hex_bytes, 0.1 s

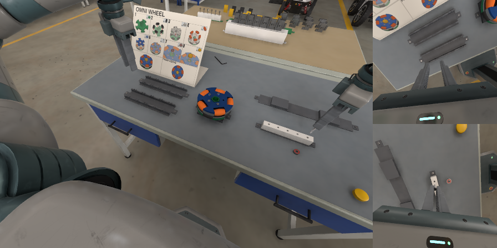R 449 412 311, 0 100 0, -76 0 -65, 8. L -219 337 545, 0 100 0, 71 0 -70, 35. Base. Camera 521, 0 80 60, 100 0 0

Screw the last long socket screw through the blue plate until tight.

6F282179E7F47F857CFFF800800800800800800BAD800800800
